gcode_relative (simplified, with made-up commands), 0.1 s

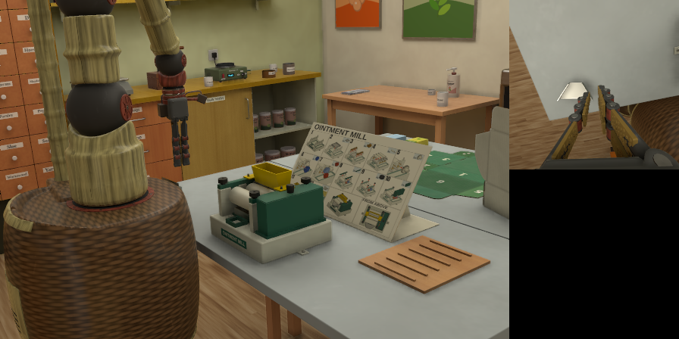R 316 343 847, 0 0 -100, -8 -100 0, 16. Base. Camera -219 -1152 1254, 44 85 -28, 88 -47 -6

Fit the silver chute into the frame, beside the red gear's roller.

G91 G1 X-1.4 Y4.7 Z-4.4 A-0.1 B0.1 C4.4 S16.0
